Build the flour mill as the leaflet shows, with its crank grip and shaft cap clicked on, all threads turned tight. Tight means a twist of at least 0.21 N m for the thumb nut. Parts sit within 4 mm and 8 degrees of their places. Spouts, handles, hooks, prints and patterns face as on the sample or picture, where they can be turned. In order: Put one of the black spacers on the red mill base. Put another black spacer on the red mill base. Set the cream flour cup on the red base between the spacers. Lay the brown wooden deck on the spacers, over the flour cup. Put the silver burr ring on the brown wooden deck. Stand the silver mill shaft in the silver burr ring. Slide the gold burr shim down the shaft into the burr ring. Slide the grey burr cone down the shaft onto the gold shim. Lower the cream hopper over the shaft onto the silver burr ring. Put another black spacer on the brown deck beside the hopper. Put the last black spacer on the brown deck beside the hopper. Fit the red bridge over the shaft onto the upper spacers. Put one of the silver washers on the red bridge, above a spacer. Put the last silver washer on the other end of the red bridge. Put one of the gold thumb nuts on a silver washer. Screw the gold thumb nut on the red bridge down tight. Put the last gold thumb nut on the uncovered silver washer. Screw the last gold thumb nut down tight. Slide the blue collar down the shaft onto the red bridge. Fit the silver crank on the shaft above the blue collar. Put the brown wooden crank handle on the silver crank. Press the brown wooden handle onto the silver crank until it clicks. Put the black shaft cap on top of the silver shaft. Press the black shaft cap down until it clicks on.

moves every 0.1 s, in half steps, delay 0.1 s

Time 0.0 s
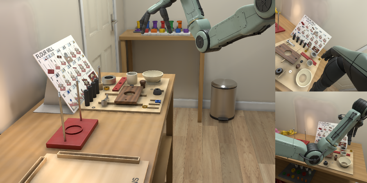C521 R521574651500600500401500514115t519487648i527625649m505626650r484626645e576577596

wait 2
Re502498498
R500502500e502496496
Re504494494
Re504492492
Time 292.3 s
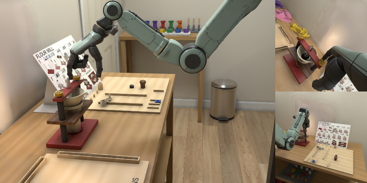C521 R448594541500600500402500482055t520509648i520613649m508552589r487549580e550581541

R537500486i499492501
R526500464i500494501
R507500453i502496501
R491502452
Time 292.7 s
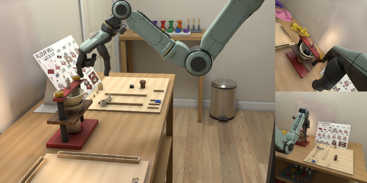C521 R455593541499600500401499484050t520508648i518602650m508552589r487549580e555584540

R474500468i502503500
R463500486i501505500
R461500512i500508500
R468500530i499508499
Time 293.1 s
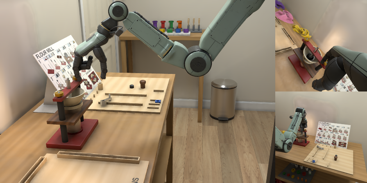C521 R451593534500600500402500483047t520508648i521597650m508552589r487549580e552583537

R482500529i497508499
R493498522i497503499
Ri497499500
Ri498497500
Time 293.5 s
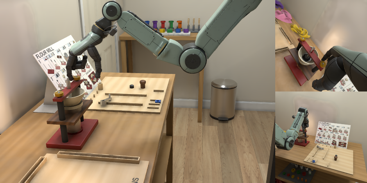C521 R447594538500600500402500482053t520509648i520609649m508552589r487549580e549580539

Ri498495501
R500500500i499493501
Ri500492501
Ri500491500
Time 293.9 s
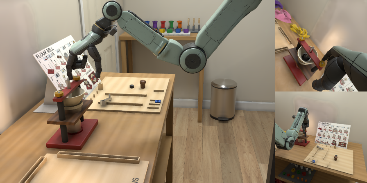C521 R447593538500600500402500482053t520508648i518609650m508552589r487549580e549580539

hold
Ri500490500
hold
Ri501490501
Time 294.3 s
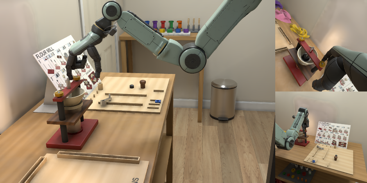C521 R446594538500600500402500482052t520508648i518607649m508552589r487549580e549580539

Ri501489501
R506498506
R509500521i501488500
R516500537i501487500
R530498534i501486500
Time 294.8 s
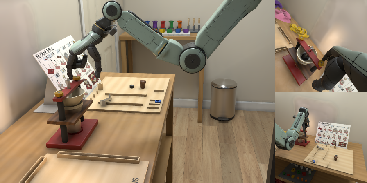C521 R447593540500600500402500483053t520508648i519608650m508552589r487549580e549580540

R541498516i502485500
R541498487
R530500466i501500500
R507502457i500508500
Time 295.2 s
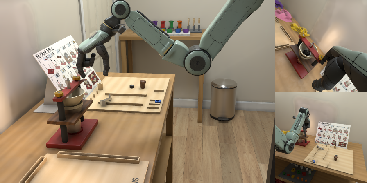C521 R455593542499600500401499483045t520508648i520593650m508552589r487549580e554583541

R489502459i499510500
R476500473
R467498492i499505500
R465498514i499507500
